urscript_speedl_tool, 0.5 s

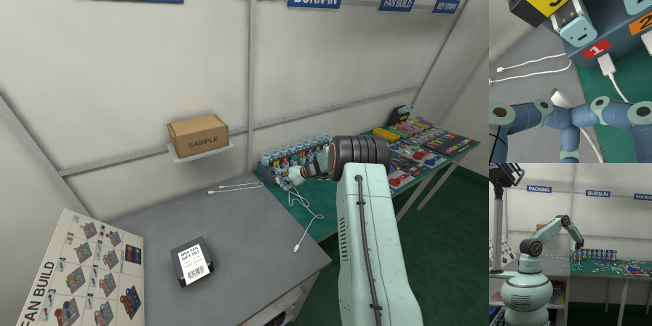R 181 630 708, -54 71 45, 65 69 -30, 0, tips 0 -7 131, 8 4 132, -8 4 132. Base. Camera 731, 0 59 81, 100 0 0

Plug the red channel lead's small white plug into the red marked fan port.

speedl(in_tool([0.162, 0.053, -0.021, 0.04, 0.53, 0.67]), a=5)
rq_move(255)
set_thumb([0.000, 0.000, 0.000])
set_index([0.000, 0.000, 0.000])
set_middle([0.000, 0.000, 0.000])
set_base([0.000, 0.000, 0.000])
